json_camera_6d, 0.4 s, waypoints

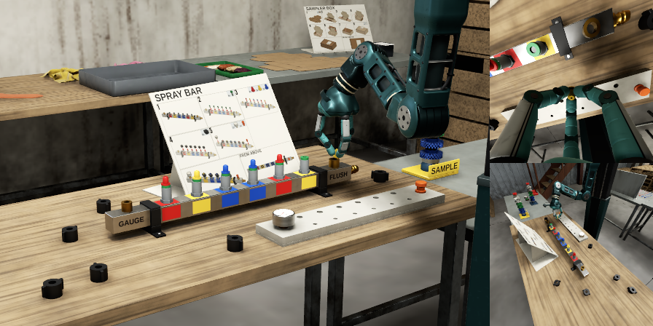R 229 -31 1924, 1 96 28, 97 6 -23, 9, tips 0 -12 152, 11 6 152, -11 6 152. Base. Camera 647, 0 -96 -28
{"arm": {"position": [0.229, -0.031, 1.924], "rotation": [0.238, -0.274, 0.932, 0.971, 0.062, -0.230], "gripper": 0.009, "thumb": [0.000, -0.012, 0.152], "index": [0.011, 0.006, 0.152], "middle": [-0.011, 0.006, 0.152]}, "base": [0.000, 0.000, 0.000]}

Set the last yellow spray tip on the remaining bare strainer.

{"arm": {"position": [0.161, -0.053, 1.961], "rotation": [0.228, -0.276, 0.934, 0.974, 0.065, -0.218], "gripper": 0.000, "thumb": [0.000, -0.005, 0.148], "index": [0.003, 0.001, 0.147], "middle": [-0.001, 0.001, 0.146]}, "base": [0.000, 0.000, 0.001]}
